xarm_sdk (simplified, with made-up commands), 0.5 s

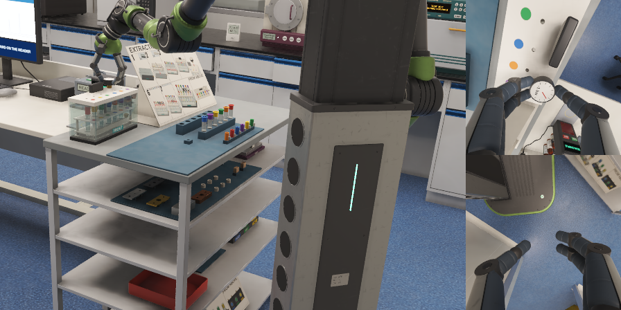R 151 -223 713, 0 0 -100, 100 0 0, 39, tips 0 -29 145, 12 28 147, -12 28 147. L 701 439 1027, 0 -1 -100, 46 89 -1, 32, tips 0 25 145, 12 -24 147, -12 -24 147. Base. Camera -1176 649 1435, 89 -32 -33, -31 -95 7
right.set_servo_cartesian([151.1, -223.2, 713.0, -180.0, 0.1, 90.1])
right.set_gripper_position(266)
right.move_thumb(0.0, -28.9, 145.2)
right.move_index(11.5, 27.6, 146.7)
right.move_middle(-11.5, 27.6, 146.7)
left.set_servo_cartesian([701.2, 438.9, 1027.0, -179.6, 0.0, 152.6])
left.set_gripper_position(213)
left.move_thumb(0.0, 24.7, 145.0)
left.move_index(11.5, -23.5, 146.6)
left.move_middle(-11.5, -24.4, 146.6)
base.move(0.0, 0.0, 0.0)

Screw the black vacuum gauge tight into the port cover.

right.set_servo_cartesian([151.4, -223.3, 712.9, -180.0, 0.2, 90.1])
right.set_gripper_position(267)
right.move_thumb(0.0, -28.7, 145.5)
left.set_servo_cartesian([702.7, 439.4, 1027.9, -180.2, 0.0, 129.7])
left.set_gripper_position(109)
left.move_thumb(0.0, 13.0, 141.1)
left.move_index(11.5, -13.2, 143.7)
left.move_middle(-11.5, -15.0, 144.4)
base.move(0.1, 0.0, 0.0)
